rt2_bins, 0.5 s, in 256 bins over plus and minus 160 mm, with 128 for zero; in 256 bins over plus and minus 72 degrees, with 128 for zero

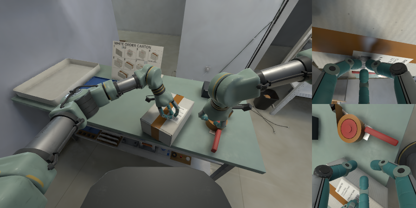R 433 -244 199, 30 -23 -93, -74 56 -38, 29, tips 0 -23 146, 20 11 147, -19 11 146. L 509 -84 131, -17 -44 -88, 97 9 -23, 10, tips 0 12 144, 10 -7 145, -13 -7 146. Base. Head 0 46. Camera 106 -1 627, 69 0 -72, 0 -100 0

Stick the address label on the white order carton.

0 135 101 140 128 128 128 147 128 122 128 133 131 128 123 131 128 143 198 173 128 128 128 143 128 137 127 136 123 127 118 122 127 128 128 128 128 128
